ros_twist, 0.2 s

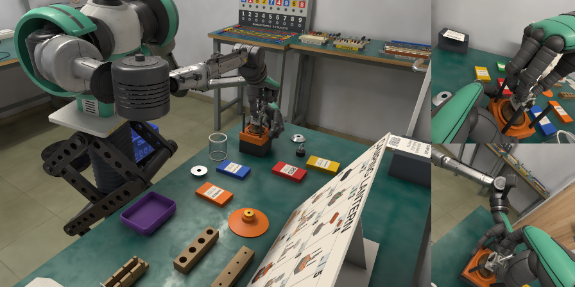R 442 88 134, 1 1 -100, 23 97 1, 20, tips 15 29 124, 24 64 125, 6 65 125, -10 43 56, -22 42 51. L 446 103 60, -23 -82 -53, -96 28 0, 70, tips 15 -5 125, 24 -90 127, 6 -91 125, -10 -43 56, -22 -42 51. Base. Camera 615 -797 561, -28 81 -52, 95 32 -1

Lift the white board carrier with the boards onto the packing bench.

right_twist: {linear: {x: 0.003, y: 0.002, z: 0.175}, angular: {x: 0.00, y: 0.00, z: 0.00}}
right_gripper: {position: 0.005}
right_thumb: {thumb_x: 0.000, thumb_y: 0.000, thumb_z: 0.000}
right_index: {index_x: 0.000, index_y: 0.000, index_z: 0.000}
right_middle: {middle_x: 0.000, middle_y: 0.000, middle_z: 0.000}
right_ring: {ring_x: 0.000, ring_y: 0.000, ring_z: 0.000}
right_little: {little_x: 0.000, little_y: 0.000, little_z: 0.000}
left_twist: {linear: {x: 0.000, y: 0.000, z: 0.000}, angular: {x: 0.00, y: 0.00, z: 0.00}}
left_gripper: {position: 0.056}
left_thumb: {thumb_x: 0.000, thumb_y: 0.000, thumb_z: 0.000}
left_index: {index_x: 0.000, index_y: 0.000, index_z: 0.000}
left_middle: {middle_x: 0.000, middle_y: 0.000, middle_z: 0.000}
left_ring: {ring_x: 0.000, ring_y: 0.000, ring_z: 0.000}
left_little: {little_x: 0.000, little_y: 0.000, little_z: 0.000}
cmd_vel: {linear: {x: 0.000, y: 0.000}, angular: {z: 0.00}}
